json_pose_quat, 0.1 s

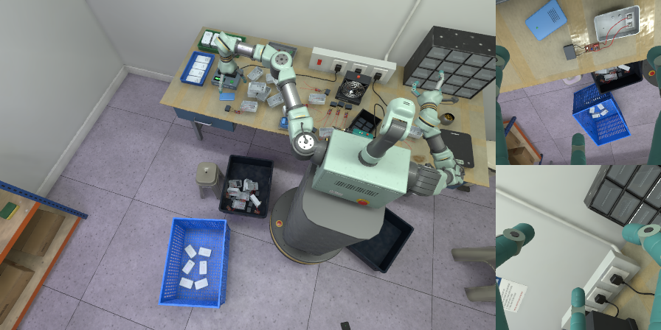R 590 -262 335, 100 -4 -1, -1 5 -100, 100, tips 0 -58 147, 50 29 146, -51 29 147. L 382 683 240, 1 0 -100, 29 -96 0, 142, tips 0 82 146, 71 -41 147, -70 -41 147. Base. Camera -484 244 1275, 38 16 -91, 34 -94 -2
{"right": {"position": [0.590, -0.262, 0.335], "rotation": [0.501, -0.480, 0.524, -0.494], "gripper": 0.100, "thumb": [0.000, -0.058, 0.147], "index": [0.050, 0.029, 0.146], "middle": [-0.051, 0.029, 0.147]}, "left": {"position": [0.382, 0.683, 0.240], "rotation": [0.001, 0.989, 0.149, 0.006], "gripper": 0.142, "thumb": [0.000, 0.082, 0.146], "index": [0.071, -0.041, 0.147], "middle": [-0.070, -0.041, 0.147]}, "base": [0.000, 0.000, 0.000]}

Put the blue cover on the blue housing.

{"right": {"position": [0.605, -0.261, 0.327], "rotation": [0.497, -0.484, 0.527, -0.491], "index": [0.050, 0.029, 0.147]}, "left": {"position": [0.396, 0.684, 0.233], "rotation": [0.000, 0.989, 0.148, -0.002], "middle": [-0.071, -0.041, 0.147]}, "base": [0.037, 0.006, -0.020]}
